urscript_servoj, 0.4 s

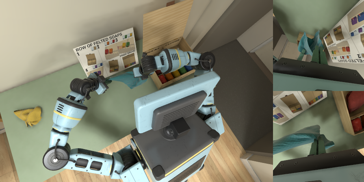R joints 151 21 -93 97 109 -90 90, 488 -45 1060, 17 3 -99, -23 -97 -7, 2. L joints 150 51 -100 100 -48 62 -35, 531 141 1086, 13 -67 -73, 98 18 1, 2. Torso joints 342. Base. Camera 225 214 1868, 22 -23 -95, -48 -87 10
servoj([2.6368, 0.3615, -1.6295, 1.6942, 1.9085, -1.5679, 1.5722]) # right
rq_move(249) # right
servoj([2.6109, 0.8837, -1.7393, 1.7387, -0.8363, 1.0776, -0.6051]) # left
rq_move(250) # left
set_torso([0.342])
set_base([0.000, 0.000, 0.0000])

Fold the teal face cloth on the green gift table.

servoj([2.6019, 0.4230, -1.6282, 1.8031, 1.8351, -1.5026, 1.4961]) # right
rq_move(254) # right
servoj([2.6719, 0.7556, -1.6470, 1.6214, -0.8803, 1.2719, -0.4594]) # left
rq_move(247) # left
set_base([0.000, 0.000, 0.0001])
